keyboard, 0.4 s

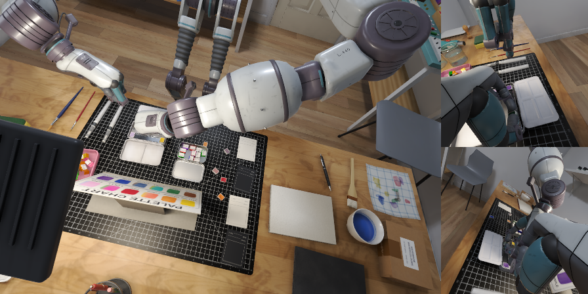R -216 558 427, 19 98 -8, 90 -21 -37, 0, tips 30 55 100, 26 59 154, 8 54 93. L -104 637 391, 8 95 31, 100 -8 -2, 0, tips 24 -42 133, 27 -71 136, 8 -55 85. Base. Camera 654, 15 87 47, 99 -17 0

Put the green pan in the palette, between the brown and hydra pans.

L> z3 thumb -1 3 0 index 0 -4 1
